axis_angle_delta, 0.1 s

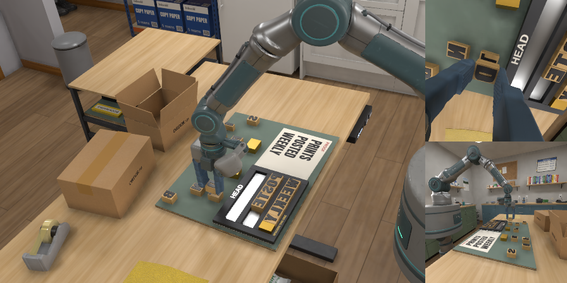R 642 -50 71, 1 0 -100, -95 30 -1, 35. Base. Camera 362 856 982, 23 -75 -62, -97 -21 -10

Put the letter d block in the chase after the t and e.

position: -4.4 1.8 0.0; rotation: 0.30 0.95 0.01 0.5; gripper: 2.5
base: 0.0 0.0 0.0
